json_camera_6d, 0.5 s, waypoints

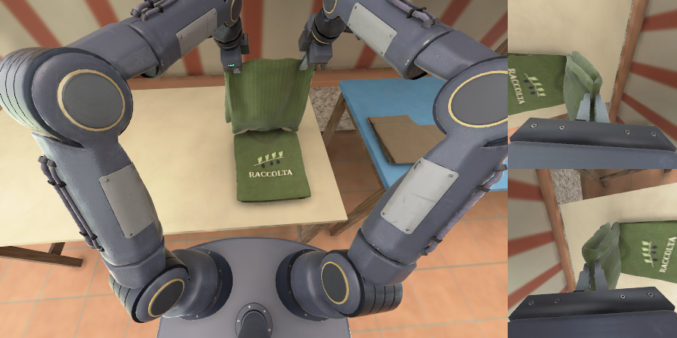R 150 -316 608, -13 7 99, 7 100 -6, 7. L -51 -303 600, 7 5 100, -6 -100 5, 8. Base. Camera 733, 0 -52 -86
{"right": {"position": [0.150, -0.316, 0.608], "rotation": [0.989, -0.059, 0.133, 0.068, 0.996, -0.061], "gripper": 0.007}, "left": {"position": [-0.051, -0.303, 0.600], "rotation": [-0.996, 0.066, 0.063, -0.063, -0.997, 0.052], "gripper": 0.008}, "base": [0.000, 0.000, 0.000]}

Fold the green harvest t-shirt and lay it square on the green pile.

{"right": {"position": [0.147, -0.361, 0.610], "rotation": [0.967, -0.060, 0.248, 0.065, 0.998, -0.014], "gripper": 0.005}, "left": {"position": [-0.053, -0.347, 0.601], "rotation": [-0.983, 0.062, 0.175, -0.062, -0.998, 0.008], "gripper": 0.005}, "base": [0.000, 0.000, 0.000]}
